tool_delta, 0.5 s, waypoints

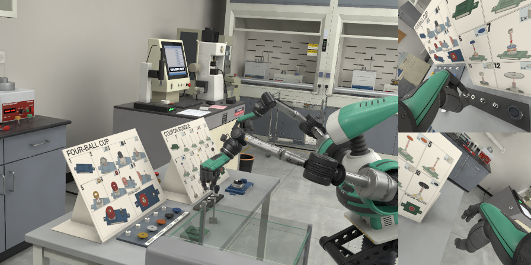R 238 440 2056, -1 100 0, -87 -1 50, 51, tips 15 14 125, 24 79 126, 7 80 126, -10 40 66, -21 39 60. L 74 536 1586, 0 100 -2, 93 1 36, 1, tips 15 -35 125, 16 -58 126, 6 -44 68, -10 -40 60, -21 -41 54. Base. Camera 612, 1 20 98, 100 -7 0

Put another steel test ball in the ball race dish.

R500500500500500500499t500500500i500500500m500500500r500500499l500500500 L556581477501501567499t501491497i502509497m500500497r500499498l500499498
